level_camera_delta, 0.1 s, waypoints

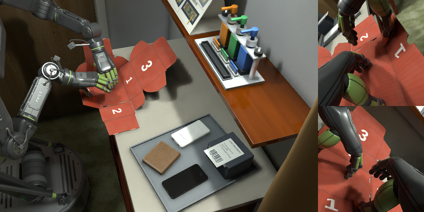R -237 924 964, 35 93 9, 90 -36 23, 67, tips 15 8 124, 21 90 126, 4 89 125, -12 90 122, -28 92 108. L -233 964 1064, 0 100 -1, -50 1 87, 80, tips 15 0 125, 21 -94 126, 4 -96 125, -12 -95 122, -28 -95 106. Base. Camera 1781, 1 72 69, 100 -1 0

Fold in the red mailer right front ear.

R527484504500500501503t500497500i500500500m500500500r500500500l500500500 L499506501501500501501t499498500i500501500m500499500r500500500 B500500500
